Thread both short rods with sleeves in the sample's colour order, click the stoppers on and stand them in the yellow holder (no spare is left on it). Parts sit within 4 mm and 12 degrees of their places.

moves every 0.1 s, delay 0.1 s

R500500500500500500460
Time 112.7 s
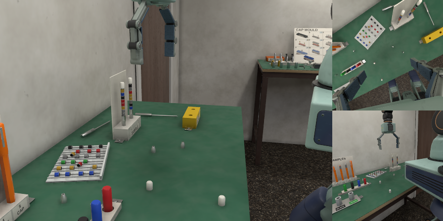C517 R494522421500600500545500589138e568408401

R495500508499506499460
R486500520498515498460
R478500531497523496460
R475500537496528496460
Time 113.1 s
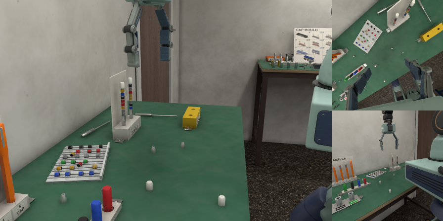C517 R490522427502600497558501582105e564409403

R474499539496529497460
R474499540495530498460
R474500540495529499465
R473500540495529499500
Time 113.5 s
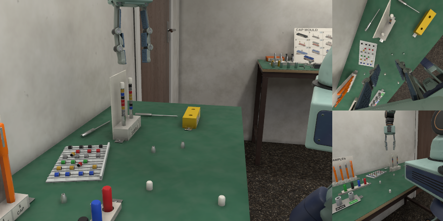C517 R479521443505599488587502549047e549417412

R473500539494530500500
R473501539494530501500
R474501539495530502500
R474501539495529502500
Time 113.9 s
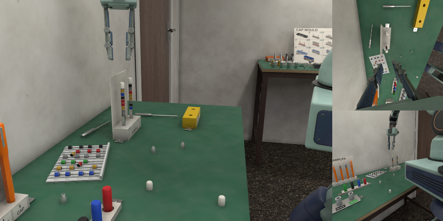C517 R467521461498598478600503505034e537428424

R475504539495529503500
R477509540496530504500
R482515537496529504500
R488521534497526505500
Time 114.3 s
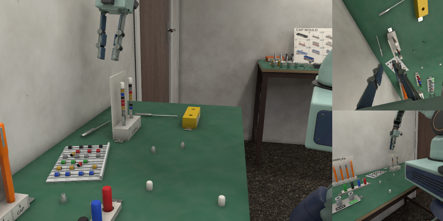C517 R457524478484596475592505461034e531440435

R494525528498520504500
R499524522499513503500
R500517514500506502500
R500507505
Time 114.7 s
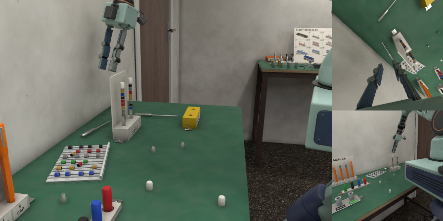C517 R455534489474594477579506439034e531447442

R500501500
hold
hold
B500498504
